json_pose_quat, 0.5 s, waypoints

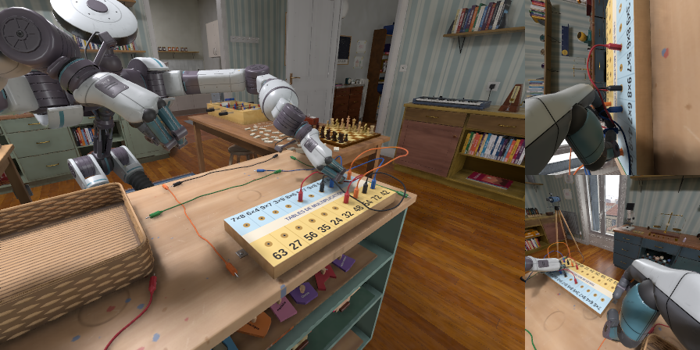R 765 -192 228, 0 48 -88, 100 0 0, 11, tips 24 36 133, 26 81 135, 9 54 93. L 1004 226 56, 61 45 -65, -60 80 -2, 0, tips 23 -44 133, 27 -70 136, 9 -56 79. Camera 1193 -467 372, -53 74 -41, 82 58 -2
{"right": {"position": [0.765, -0.192, 0.228], "rotation": [0.176, -0.686, -0.683, -0.176], "gripper": 0.011, "thumb": [0.024, 0.036, 0.133], "index": [0.026, 0.081, 0.135], "middle": [0.009, 0.054, 0.093]}, "left": {"position": [1.004, 0.226, 0.056], "rotation": [0.401, -0.292, 0.859, 0.127], "gripper": 0.000, "thumb": [0.023, -0.044, 0.133], "index": [0.027, -0.070, 0.136], "middle": [0.009, -0.056, 0.079]}}

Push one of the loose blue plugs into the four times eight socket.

{"right": {"gripper": 0.012}, "left": {"position": [1.005, 0.227, 0.045], "rotation": [0.400, -0.292, 0.859, 0.127], "thumb": [0.025, -0.054, 0.129], "index": [0.029, -0.059, 0.130]}}
